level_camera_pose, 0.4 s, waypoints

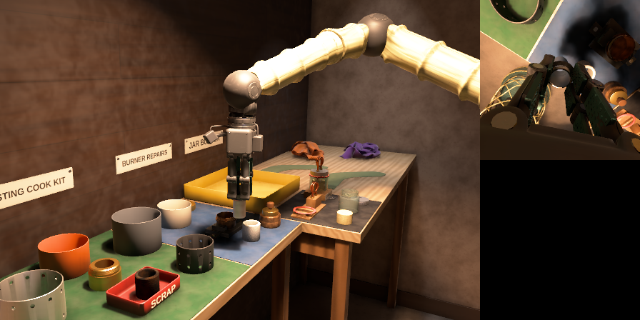R 2 284 952, -1 100 0, 17 1 98, 27. Base. Camera 1298, 0 22 98, 100 -1 0
R501571488499600500517501598027 B500500500

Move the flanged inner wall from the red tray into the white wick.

R513572503499600500517500598022
